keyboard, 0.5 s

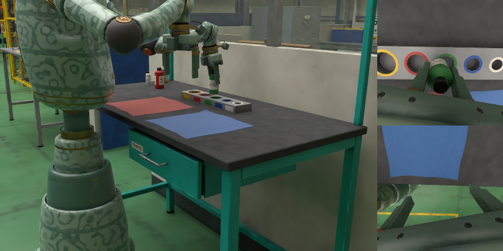R -26 183 1313, 1 100 0, 76 -1 -65, 110. L 113 280 1758, 16 98 7, 39 1 -92, 39. Base. Camera 1242, 0 26 96, 100 0 0

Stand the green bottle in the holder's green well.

L> d2 f1 s3 x4
